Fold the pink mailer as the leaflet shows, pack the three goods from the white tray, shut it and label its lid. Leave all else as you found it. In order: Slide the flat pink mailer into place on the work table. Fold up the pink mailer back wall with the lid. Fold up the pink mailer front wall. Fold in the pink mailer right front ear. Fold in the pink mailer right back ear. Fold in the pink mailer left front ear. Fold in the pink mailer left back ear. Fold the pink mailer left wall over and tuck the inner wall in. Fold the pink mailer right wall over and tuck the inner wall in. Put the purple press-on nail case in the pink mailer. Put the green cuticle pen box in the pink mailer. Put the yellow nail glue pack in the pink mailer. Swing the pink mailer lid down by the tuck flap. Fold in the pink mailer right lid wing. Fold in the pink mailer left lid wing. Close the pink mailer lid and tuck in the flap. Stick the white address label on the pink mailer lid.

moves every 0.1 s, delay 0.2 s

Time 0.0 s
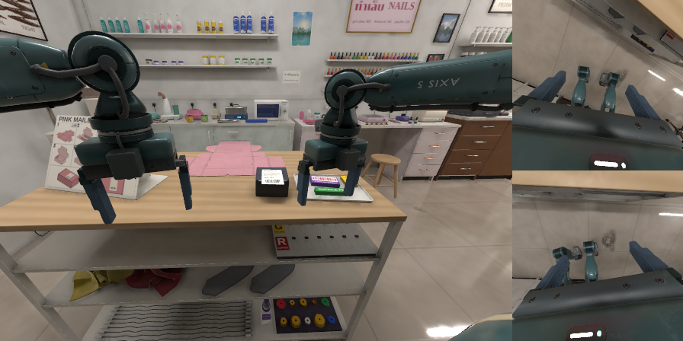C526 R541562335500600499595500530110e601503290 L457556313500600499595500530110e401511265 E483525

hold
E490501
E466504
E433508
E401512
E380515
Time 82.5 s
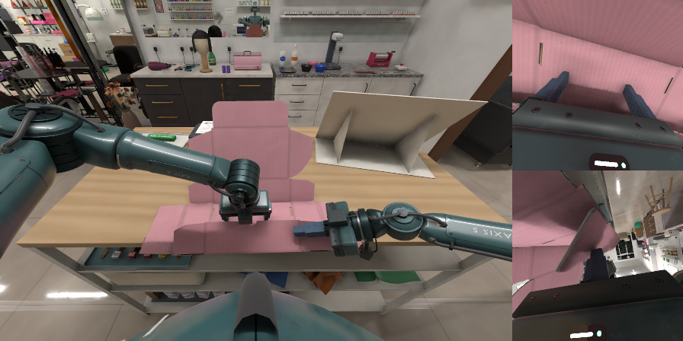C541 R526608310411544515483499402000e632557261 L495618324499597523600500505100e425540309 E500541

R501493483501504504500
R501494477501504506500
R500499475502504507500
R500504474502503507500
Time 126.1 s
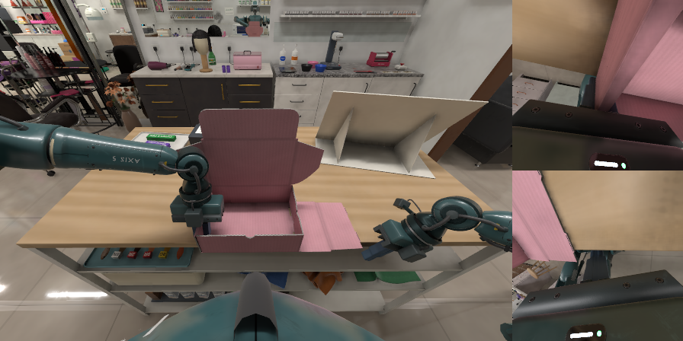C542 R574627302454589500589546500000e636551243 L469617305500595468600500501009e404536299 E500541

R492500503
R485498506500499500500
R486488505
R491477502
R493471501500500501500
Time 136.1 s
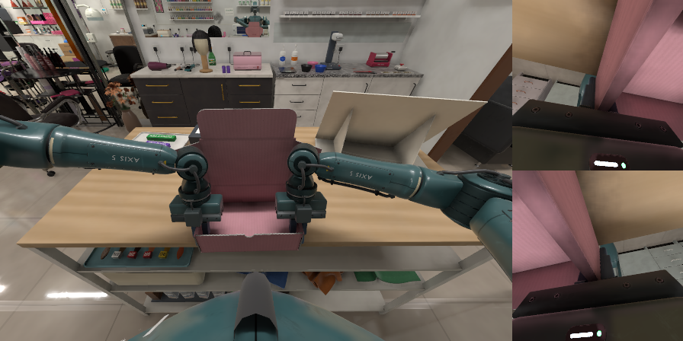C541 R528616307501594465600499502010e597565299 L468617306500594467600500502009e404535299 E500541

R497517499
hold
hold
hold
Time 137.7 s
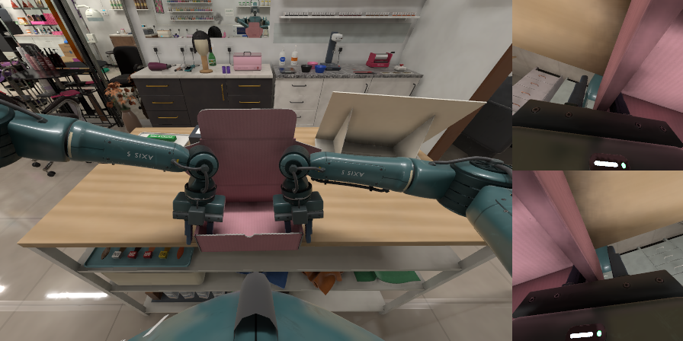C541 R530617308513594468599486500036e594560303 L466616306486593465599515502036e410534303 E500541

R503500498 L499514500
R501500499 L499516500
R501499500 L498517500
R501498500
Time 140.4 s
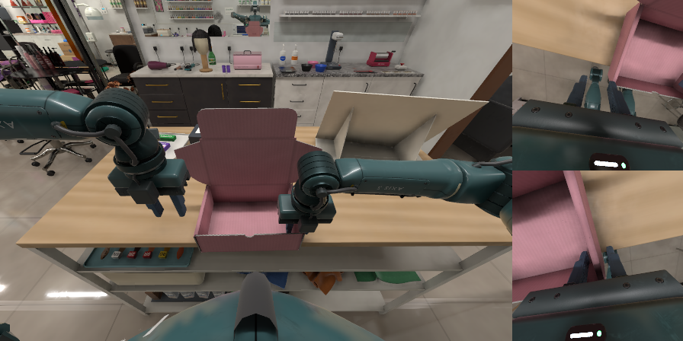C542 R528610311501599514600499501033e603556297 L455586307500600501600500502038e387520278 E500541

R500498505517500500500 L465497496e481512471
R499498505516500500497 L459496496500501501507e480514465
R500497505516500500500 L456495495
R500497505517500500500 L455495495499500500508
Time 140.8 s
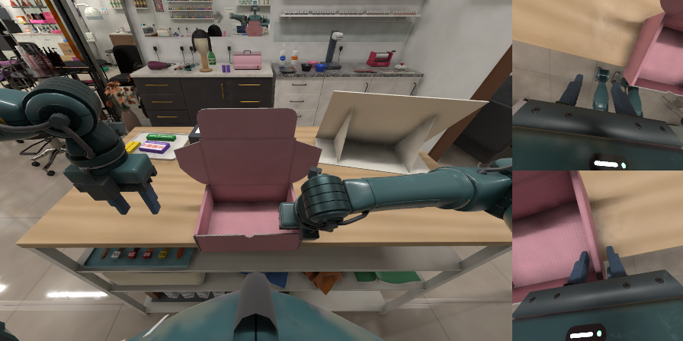C542 R528609314500592539600500501033e603556297 L441583305500600501600500502053e377525266 E500541

R500497504515500500500 L457495495
R500498503512500500500 L456495495500500501507
R500499502506500500500 L456495495
L457495496500500500505
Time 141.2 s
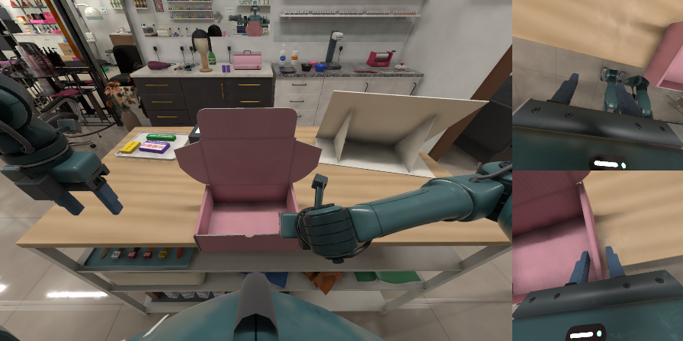C542 R528608316499580560600500501030e602558297 L422580303500600501600500501068e370535249 E500541

L463495496
L471496497
L484498499
L495500500
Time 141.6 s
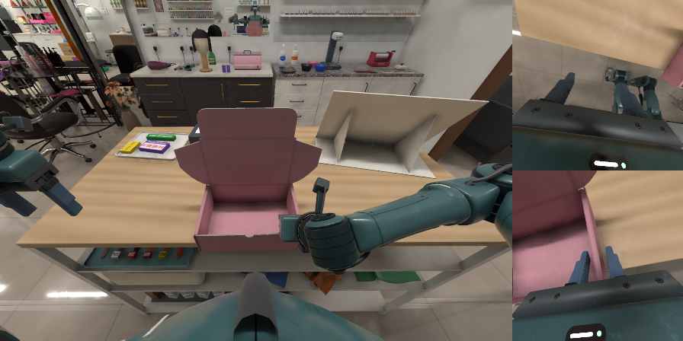C542 R528608317499577564600500501030e602559298 L403578301501600501600499501080e368543238 E500541

hold
hold
hold
hold
R500500499
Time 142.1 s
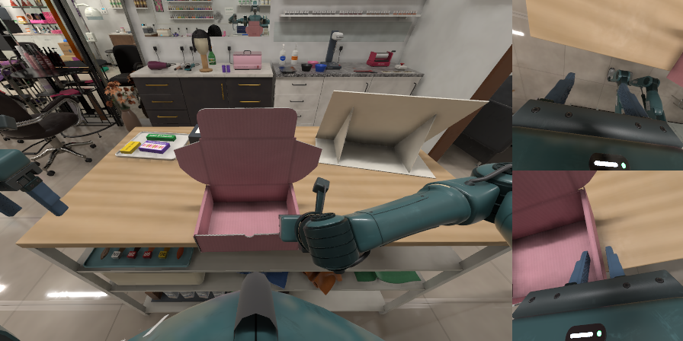C542 R528608317499577564600500501030e602559298 L399577301500600501600500501080e368544236 E500541

R500500498
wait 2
R500500500
R500500500500500500470
hold
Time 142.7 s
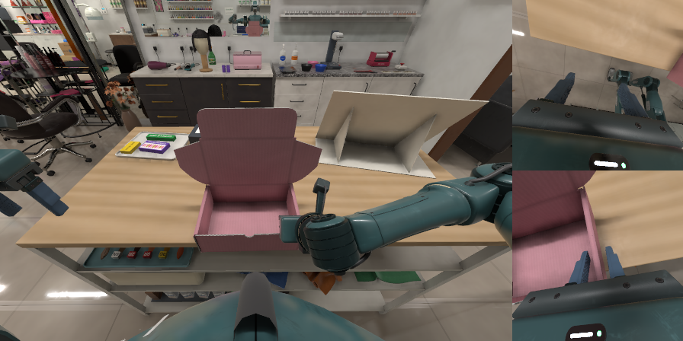C542 R528608316499577564600500501030e602559298 L399577301500600501600500501080e368544236 E500541

hold
hold
hold
hold
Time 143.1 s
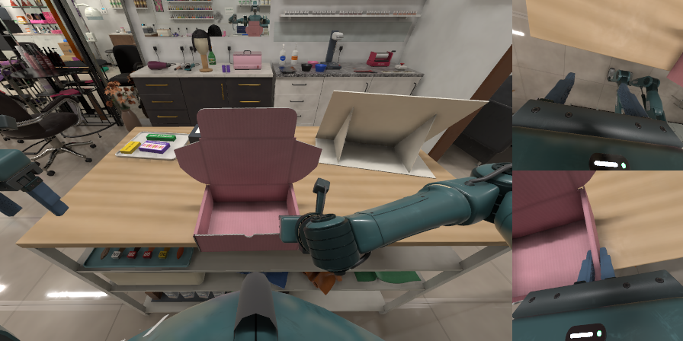C542 R528608316499577564600500501010e602559298 L399577301500600501600500501080e368544236 E500541

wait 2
R501487506
R502474514
R503471527500501500500
R504475538501502501500
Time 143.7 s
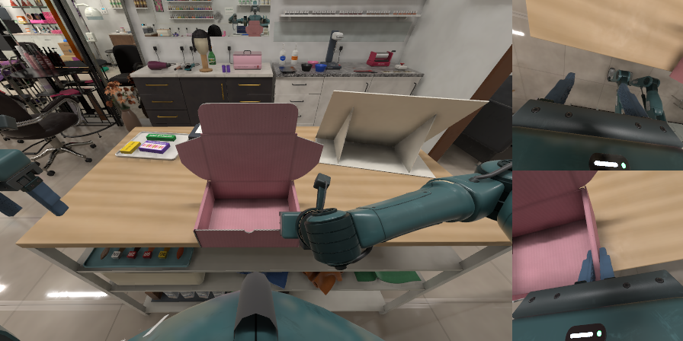C542 R528604318499577564600500501010e602557298 L399577301500600501600500501080e368544236 E500541

R505478546
R506481546501501501500
R505484540
R504487531
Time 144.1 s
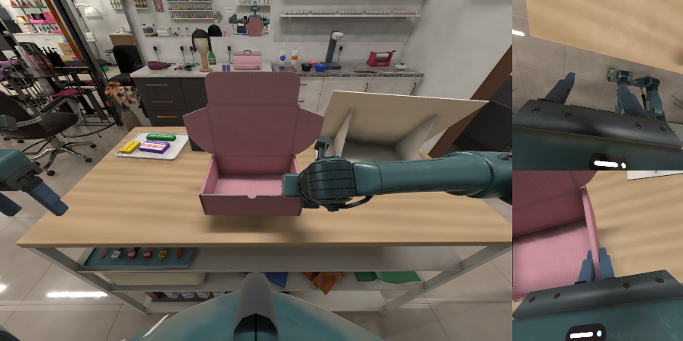C542 R530593335501577564600500499009e605549297 L399577301500600501600500501080e368544236 E500541

R502492518
hold
hold
hold
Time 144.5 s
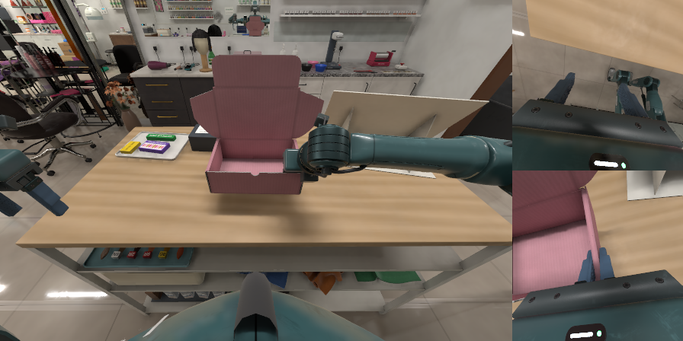C542 R532589346501577564600500499009e605546297 L399577301500600501600500501080e368544236 E500541

R500500499500501500500
hold
B500501500
B499502499
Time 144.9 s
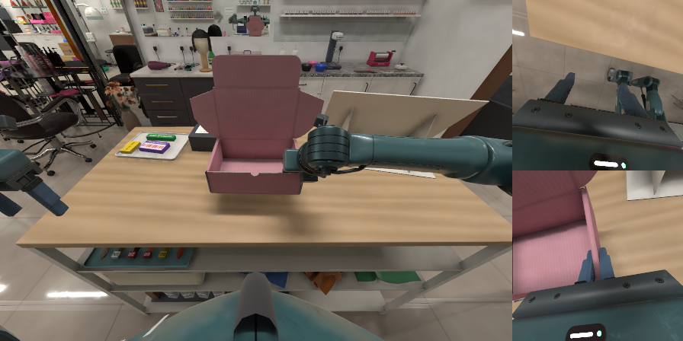C542 R531589346501577564600500498009e605546297 L399577301500600501600500501080e368544236 E500541

B499504498
B498506497
B497507496
B497509495
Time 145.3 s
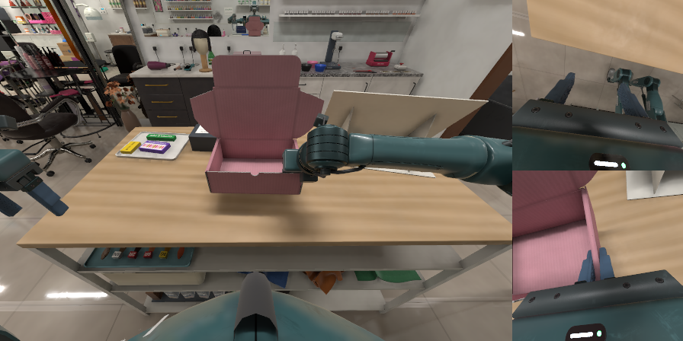C542 R531589346501577564600500498009e605546297 L399577301500600501600500501080e368544236 E500541

R500500500 B497510495
B496512495
B495513494
B495515492
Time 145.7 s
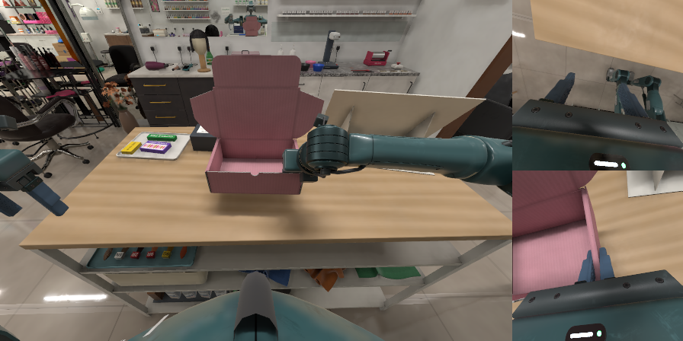C542 R532589346501577564600500498009e605546297 L399578301500600501600500501080e368544236 E500541

B494517492
B494518491
B494519490
B493521490
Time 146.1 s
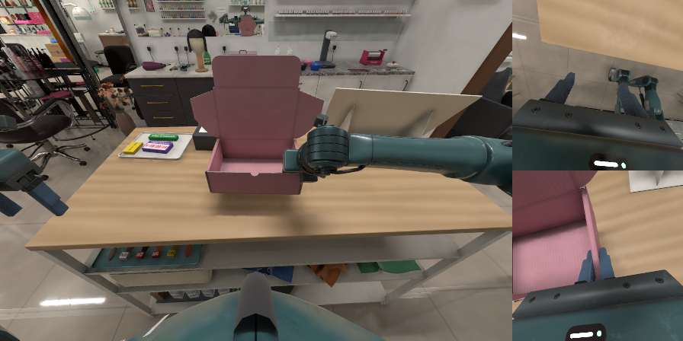C542 R531589346501577564600500498009e605546298 L399577301500600501600500501080e368544236 E500541

B492522490
B492524488
B492525487
B492526487
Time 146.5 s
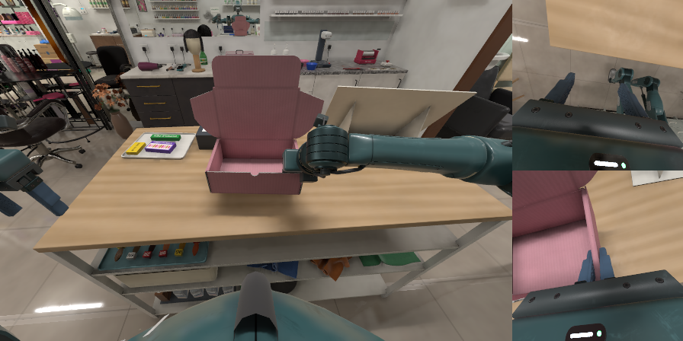C542 R532589346501577564600500498009e606546298 L399577301500600501600500501080e369544236 E500541

B491528487
B490529486
B490529486
B490531485
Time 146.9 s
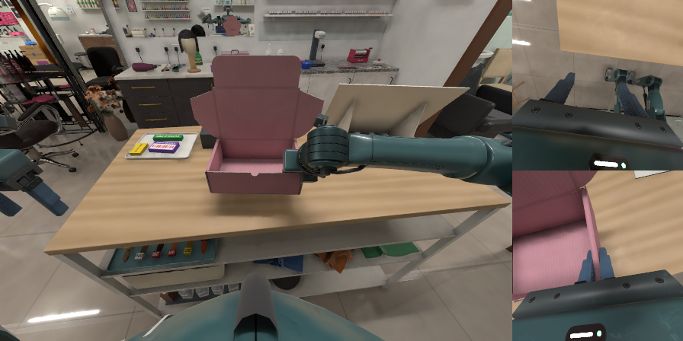C542 R531589346501577564600500498009e606546298 L399577301500600501600500501080e369544236 E500541

B490532484
B489533484
B488534484
B488534483
